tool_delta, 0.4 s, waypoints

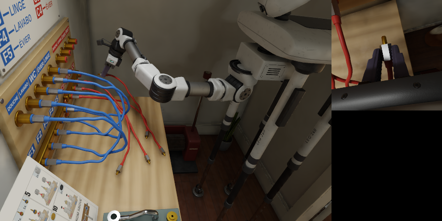R -252 538 983, -45 89 -5, -9 1 100, 18. Camera 709, 7 60 80, 99 -12 0

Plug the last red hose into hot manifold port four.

R554490531502502496482
